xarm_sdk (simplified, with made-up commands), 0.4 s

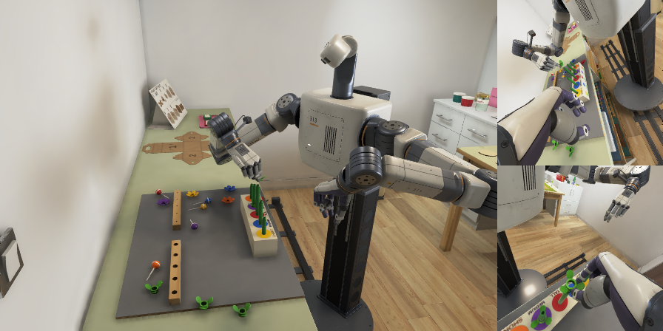R 351 -100 238, -28 5 -96, 1 100 5, 3, tips 15 31 124, 16 54 125, 7 45 64, -10 42 57, -22 41 52. L 389 268 276, 1 -1 -100, 25 97 -1, 23, tips 15 -28 125, 24 -66 125, 6 -66 125, -10 -40 66, -21 -39 59. Base. Camera 1101 789 806, -57 -71 -41, -78 62 1
right.set_servo_cartesian([350.9, -100.3, 237.5, 177.2, -16.4, -179.6])
right.set_gripper_position(27)
right.move_thumb(15.4, 31.3, 124.1)
right.move_index(16.3, 54.0, 125.2)
right.move_middle(6.5, 44.6, 64.2)
right.move_ring(-10.2, 42.2, 57.3)
right.move_little(-21.7, 41.2, 52.2)
left.set_servo_cartesian([388.6, 268.4, 276.2, -179.3, 0.8, 165.4])
left.set_gripper_position(205)
left.move_thumb(14.8, -27.7, 124.5)
left.move_index(24.1, -65.6, 125.3)
left.move_middle(6.2, -66.0, 124.9)
left.move_ring(-10.1, -39.9, 65.9)
left.move_little(-21.3, -38.7, 59.4)
base.move(0.0, 0.0, 0.0)

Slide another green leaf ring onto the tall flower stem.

right.set_servo_cartesian([350.4, -100.4, 229.5, 177.2, -16.5, -179.5])
right.set_gripper_position(0)
right.move_thumb(15.9, 34.9, 123.0)
right.move_index(16.4, 49.6, 123.8)
right.move_middle(6.5, 44.1, 66.3)
right.move_ring(-9.9, 41.8, 59.1)
right.move_little(-21.0, 40.8, 53.4)
left.set_servo_cartesian([388.6, 268.2, 276.3, -179.4, 0.8, 165.4])
left.set_gripper_position(206)
left.move_thumb(14.7, -27.8, 124.5)
left.move_ring(-10.1, -39.8, 65.9)
left.move_little(-21.0, -38.7, 59.4)
